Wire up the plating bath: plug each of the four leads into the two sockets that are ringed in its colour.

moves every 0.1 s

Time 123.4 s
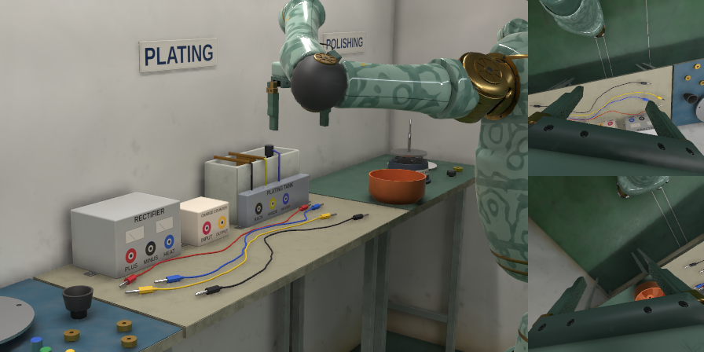C513 R671570753499600499413499450110e733527714 L522558620500600501413501450110e526527550

R501500498 L501500498
R500500499 B501500504
B505502508
B509504513
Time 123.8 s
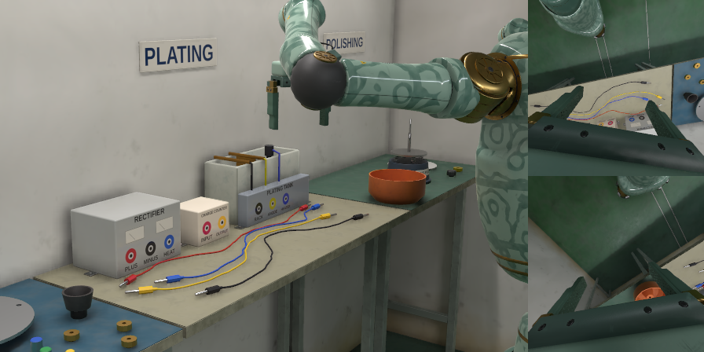C513 R670569753499600499413499450110e732527714 L521557620500600501413500450110e524527552

L498501500 B513507517
B516510522
B518514526
B519518530
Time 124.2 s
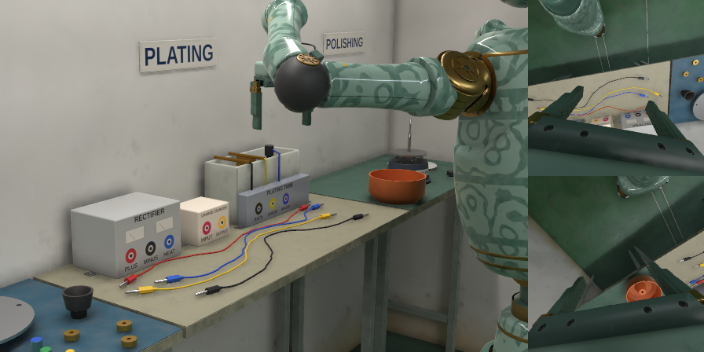C513 R656570762500600499415499447110e723526722 L512558624500600500415500447110e520528551

B518521535
L503498491 B516523542
L504497491 B512526549
B509529554
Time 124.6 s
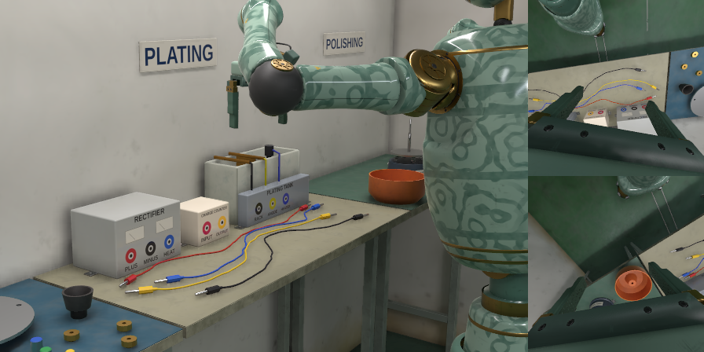C513 R639570771500600499417499444110e711526733 L499558629500600501417500444110e512531555

L505496489 B505532559
B499534563
L505496490 B492535565
B484536566
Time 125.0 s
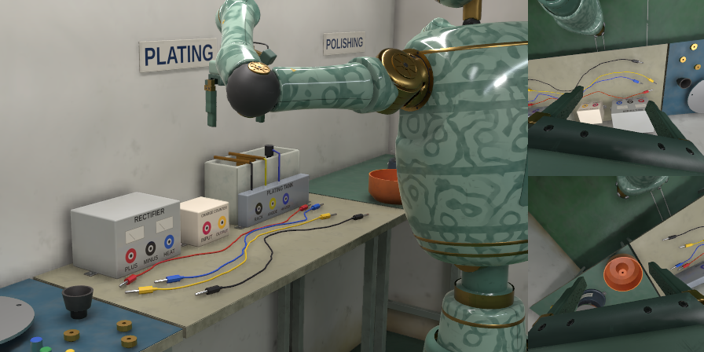C513 R623570781500600499418499443110e696526744 L488558633499600501419500441110e503532559

R501497492 B476536567
L505496491 B469536566
R499498490501497500500 B462535565
R498499490501496500500 L505496492500500498500
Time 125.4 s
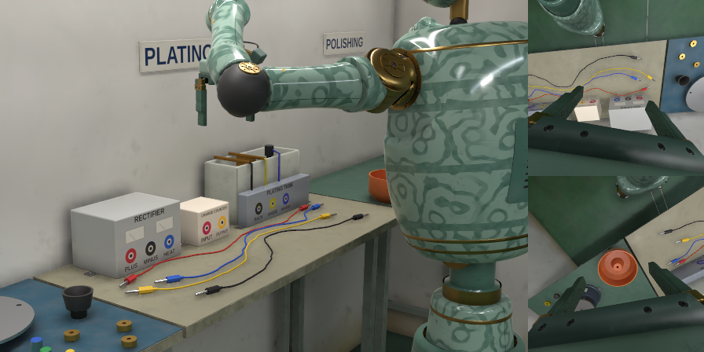C513 R617570784500600499419499441110e689526750 L484558634499600501420500440110e499532561

R498498490 B456535564
L504496492 B460539567
R496500494 B463541574
B464544581
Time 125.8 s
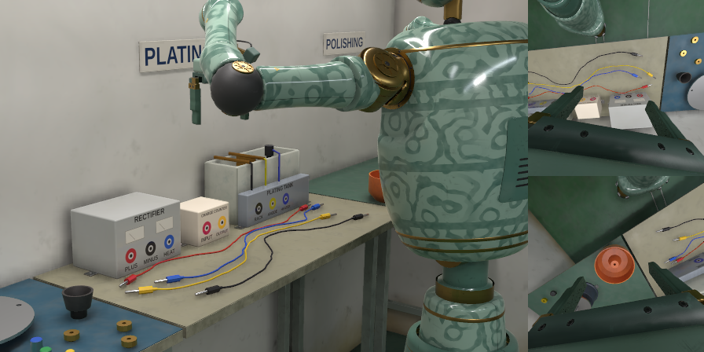C513 R611569787500600499420499440110e685526753 L480557637500600501420501440110e495532564

B462549589
B461553595
B459559601
B456564609
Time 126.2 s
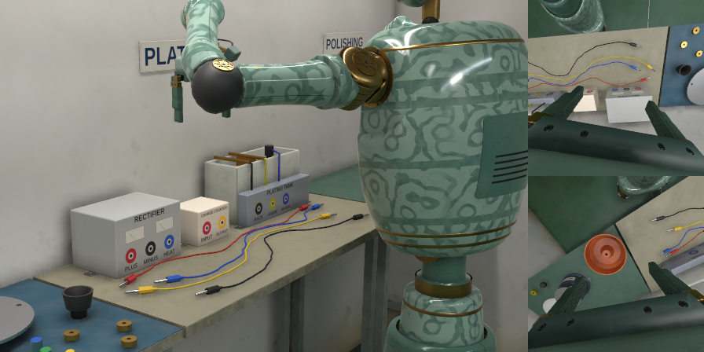C513 R598569794499600499421499438110e672526762 L469557643500600502421501439110e486532570

R497501498 B450567619
R499500497 L502498495 B495499500
hold
R508498498 L511494495
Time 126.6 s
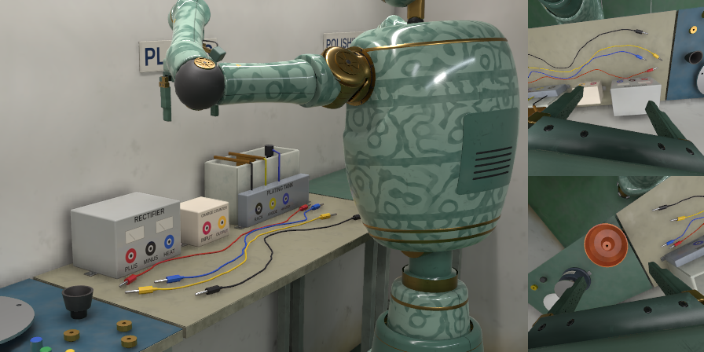C513 R597572802500600498422499438110e670526770 L467557653501600499421500439110e479531582

R509502501
hold
R495501505500501500500
R496516521
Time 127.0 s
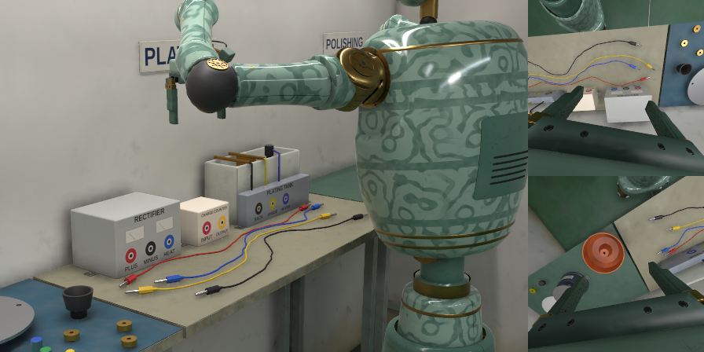C513 R597571796500600499421499438110e670526763 L467558645501600501421501439110e485531571

L508496501
hold
R507488474
R514491476502497502500 L520489477501499501500 B500501498
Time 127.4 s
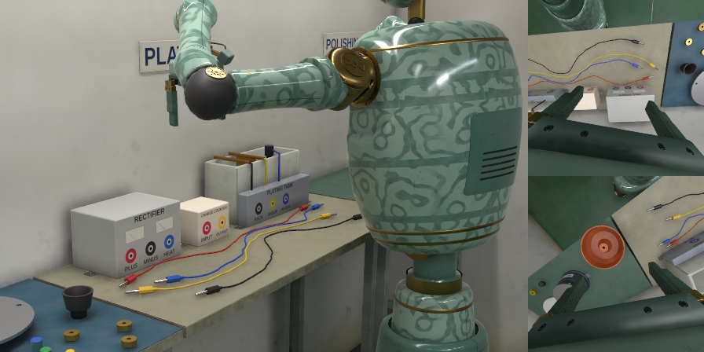C513 R597568798498600499418498443110e671526766 L470558641501600504421503438110e487534569

R505497481502493501500 L511491487499499501500
hold
R483509509498499497500
R500502505499502499500
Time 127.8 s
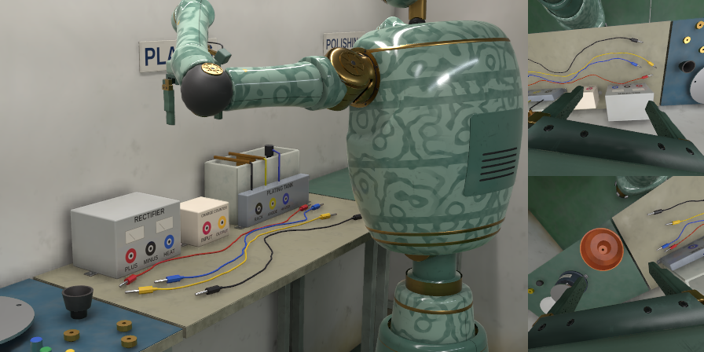C513 R594570798500600498420499440110e670526765 L466558644501600502421502439110e485533570

R511495495
hold
hold
hold
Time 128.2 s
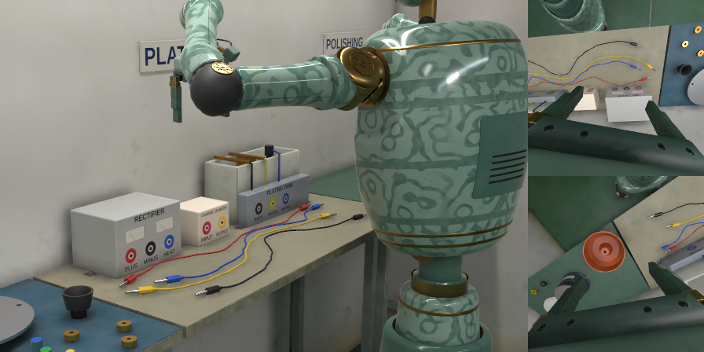C513 R597568795499600500420499440110e670526765 L469557641500600503421502439110e485533570

hold
R506498498500501501500
R506496496 L507495489 B500504511
R501499500 B501516525
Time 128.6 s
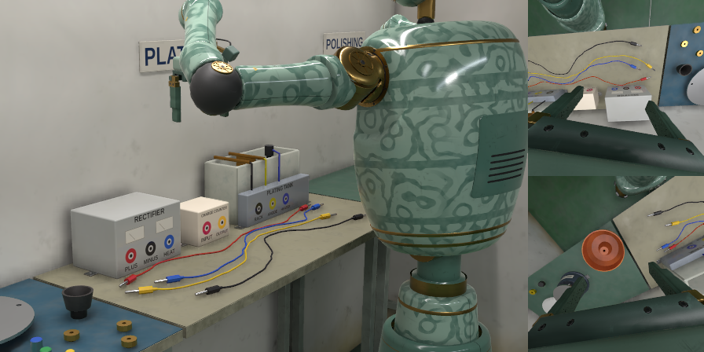C513 R596568796498600499420498440110e669526765 L470556640500600503422502438110e485533569

R496501503500501500500 B501531544
L493504496 B495546565
R485498492 L487508489 B485557584
L483510482501499498500 B478562593
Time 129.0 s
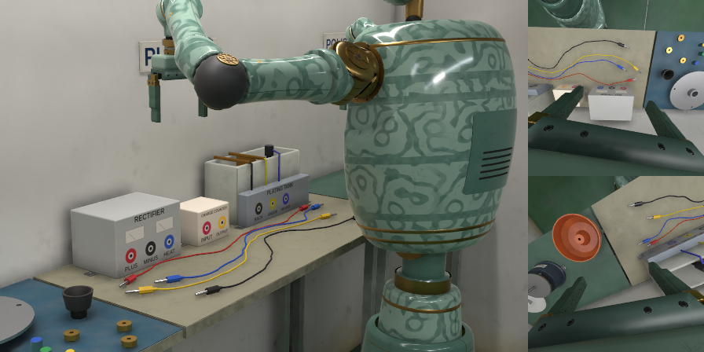C513 R566570792497600498426497433110e639525769 L457556623500600502429501430110e480535555

R486493486 L485508484 B477561589
B472554588
B484530553
L539480493
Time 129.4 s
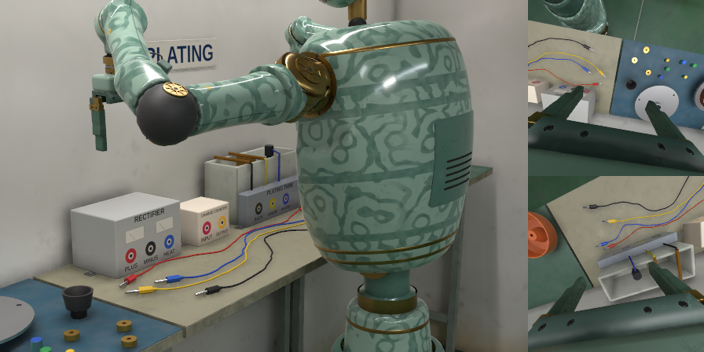C513 R533569767499600498429498429110e613526751 L442559586501600505436504423110e480535517

R521495482501493502500 L525485490
R494500480501489499500 L500494493
R469509509499496497500
R491528542496503499500 L492505536
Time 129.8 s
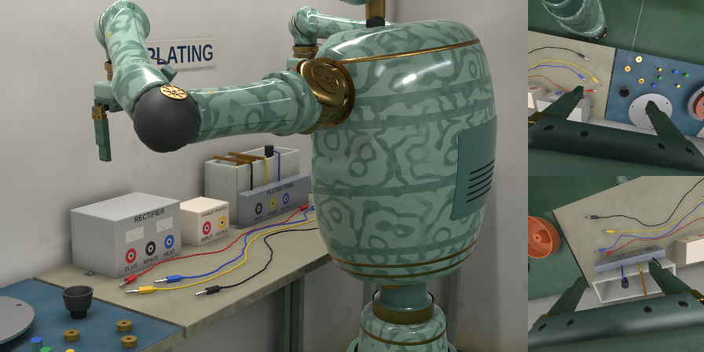C513 R530564756502600503440503420110e615527752 L448562573504600506441507419110e482528521

R536523549 L533480544
R518516530 L517487530
L462513489501500497500
R451482457505499495500 L447532455505499495500
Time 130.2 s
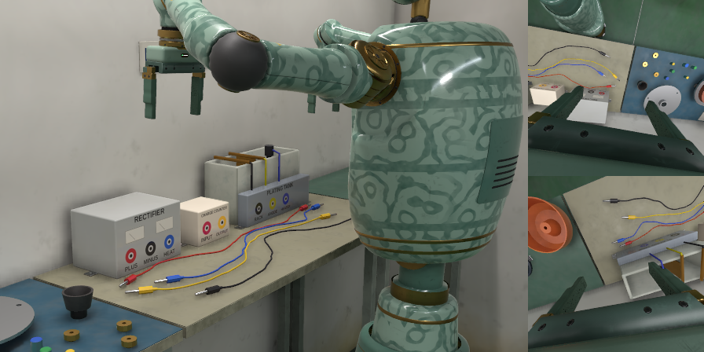C513 R547569783495600498433495426110e603527763 L456551604496600501436498423110e476527533

hold
R481506502499500498500 L478511504500503498500 B486508521
L520485517
R556487492
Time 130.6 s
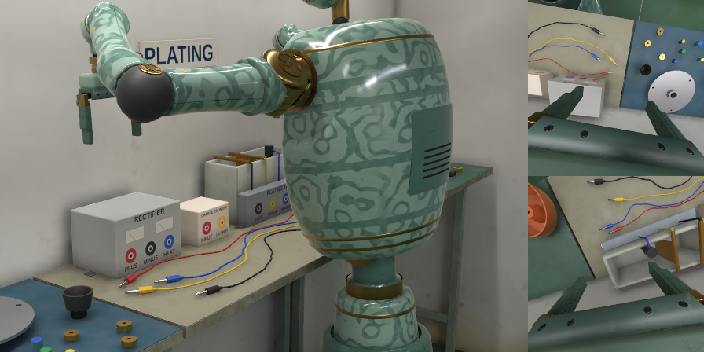C513 R521577790503600494432498427110e610526764 L430563610504600498436501423110e473531536

hold
L564475440501499506500
R569475421508483503500
R580484418
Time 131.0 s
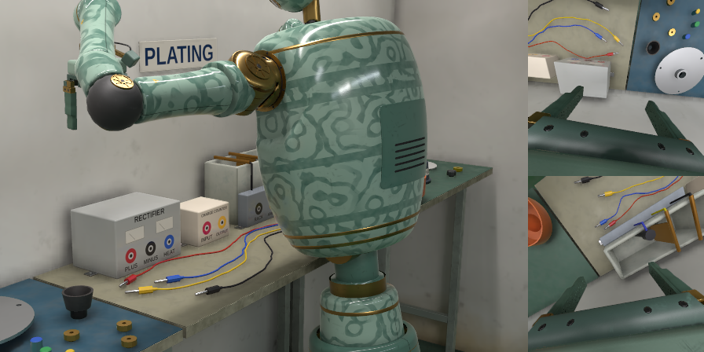C513 R522571795496600492421492439110e624523753 L419556621495600507432502427110e471535529

L594497415
hold
L586503415
L579505422
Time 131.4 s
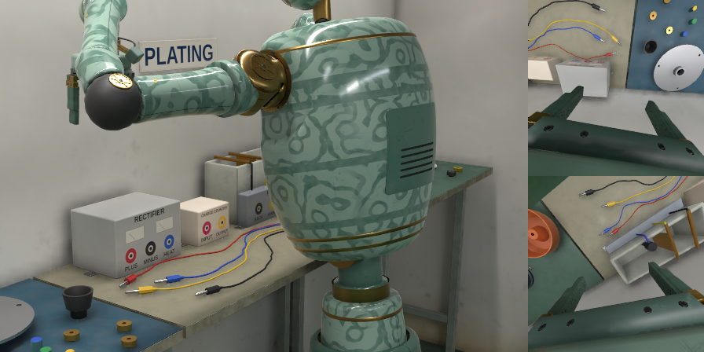C513 R532567787494600494419492442110e625523748 L423553615492599510429501429110e464535530

L569508432
hold
L530515467
hold
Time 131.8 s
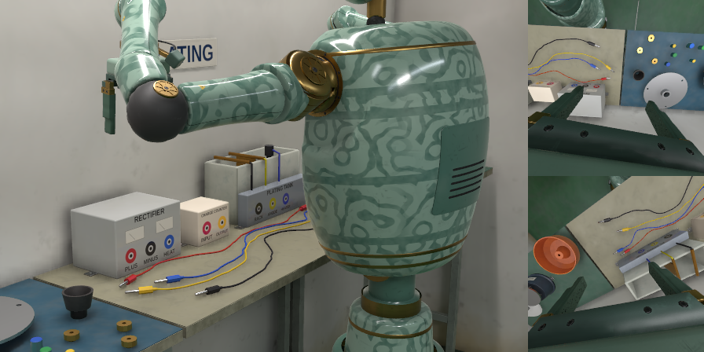C513 R550562766496600503424498435110e627526747 L445557589496600507430502429110e465536529

hold
hold
hold
hold
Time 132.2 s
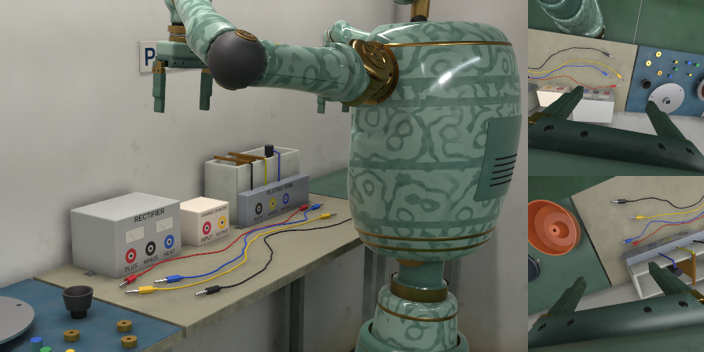C513 R553572790494600495432493427110e610527765 L461548611495600498434495425110e474528538

hold
hold
L484505512
hold
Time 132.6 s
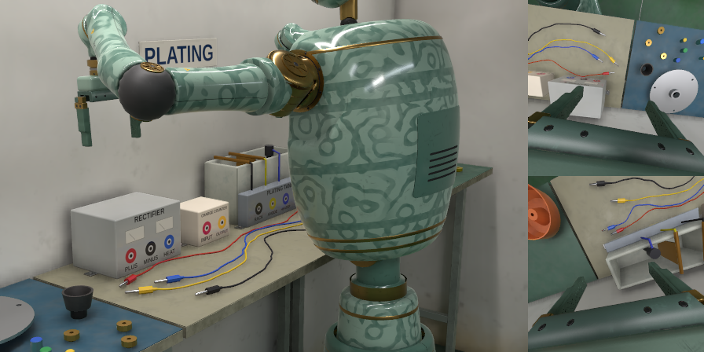C513 R520577788505600495433500426110e607526766 L427564610506600497436502423110e470530541

hold
hold
hold
hold
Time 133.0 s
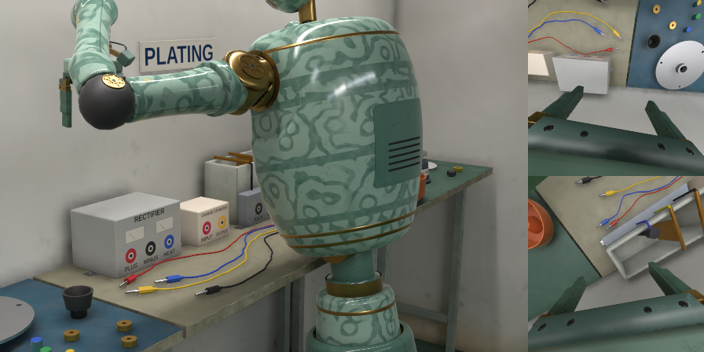C513 R522572797496600491420492441110e625524750 L415556624493600507431500428110e468535529

L601496404
hold
R590493403 L605500400
R585493401510483498500
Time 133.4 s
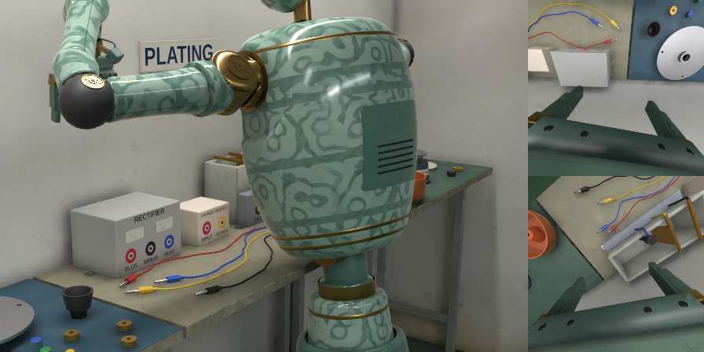C513 R528570791494599492417491445110e627523742 L411554625491599509427500432110e457535530

R578495401510482497500 L596503402493501491500
R571499405509482496500 L588506408
R562505413508482495500 L578510417
R549510426 L564515430489500490500
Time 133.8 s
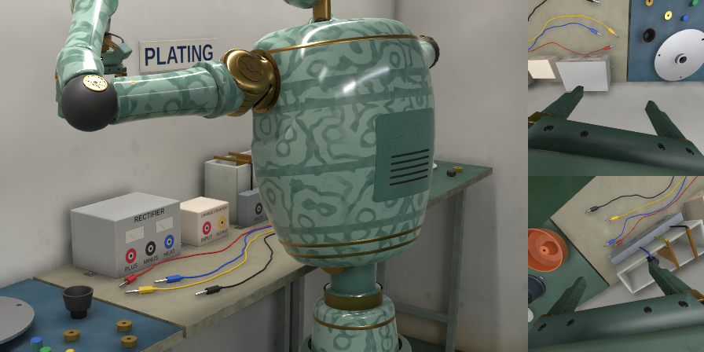C513 R542565773494600498417493445110e627524735 L419551614490599514423502436110e448536531

R530513443504483495500 L546521448488500490500
R505517467502482495500 L521523474
L485517511
hold
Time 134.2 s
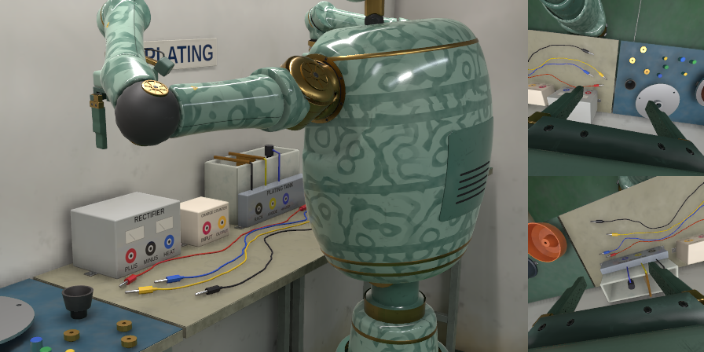C513 R538562755501600505438504421110e620527751 L444560581502600508435507424110e469529529

R512538560493502500500
R520522549 L519478548496500506500
R477512523497498499500
R454482469503499497500 L455515467
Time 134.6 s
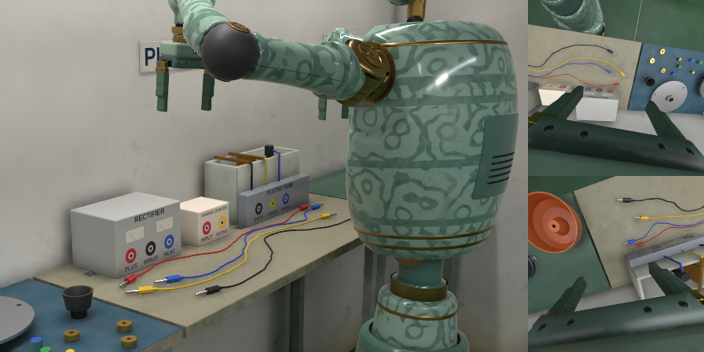C513 R552576792495600494437492423110e613529765 L462549617494600497435494424110e474525540

R450465442507500497500 L449529435508498495500
R462482465504501497500 L458526460
R483498501
R529505529497505503500 L527476523498504503500 B448526579
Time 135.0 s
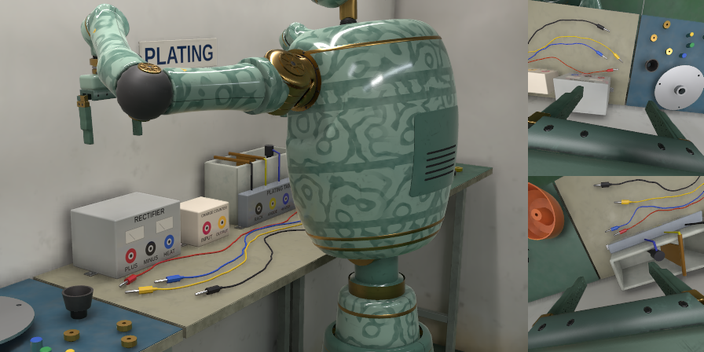C513 R522577789505600495435500424110e610526768 L428563614505600498435502424110e467530545

L561466478503502508500 B480511541
L572470449504500506500 B504496524
R563470415507478506500 L580482433498500501500 B512487526
R570481393510470502500 L595509424499502493500 B511477533
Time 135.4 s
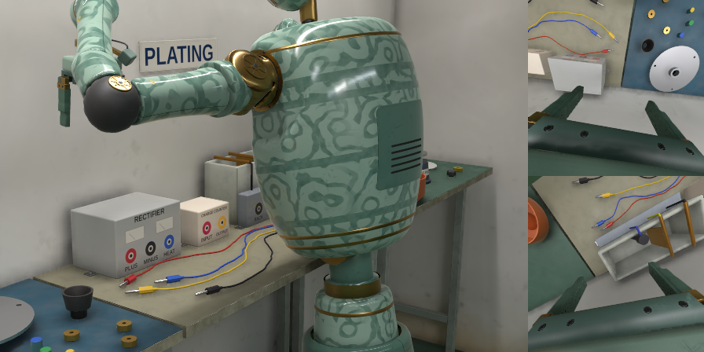C513 R518570789497600493425493434110e618524754 L417555616491599509433501426110e468536528

R586492393510472499500 L608524419501503488500
R597500405509480497500 L608533411498499487500
R593504416 L594519411498495492500e501492498
R576507428 L566498421501494500500e496481499
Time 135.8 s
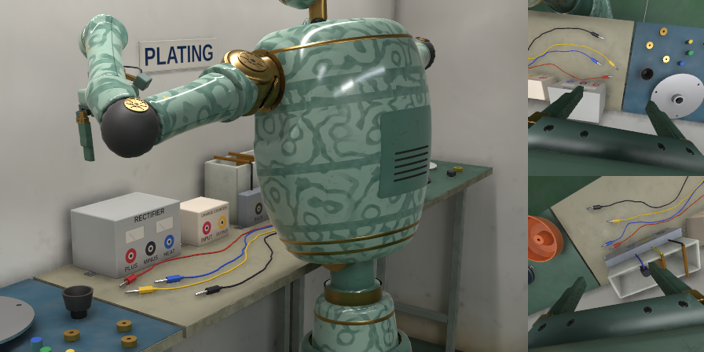C513 R540567768496600500427497432110e628525742 L434568599505600506435508425110e468545520

R550510444 L538486442503496504500e483474507
R517514469 L510485474502501503500e469469516
R473517507 L477489520499505498500e452464530
R432525556494493495500 L444485577494508499500e437460542
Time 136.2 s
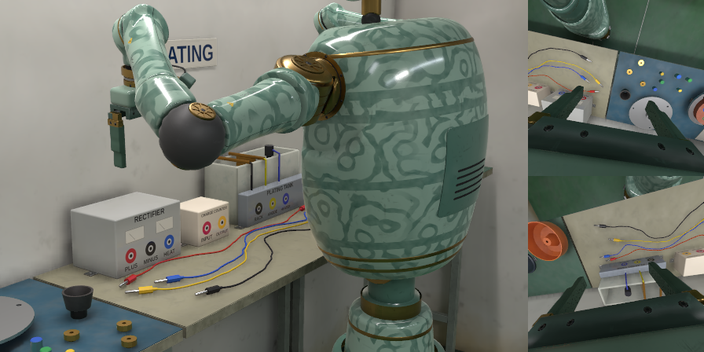C513 R541563748501600507446506416110e625527751 L451566570501599511441510420110e485537516

R473535575491505500500 L481475592491511504500e445473540
R503553571491489499500 L509490578483497498500e472487523 B500503500
R475549540 L478520541e505508494
R455498486501496496500 L447507480501494502500e513510485
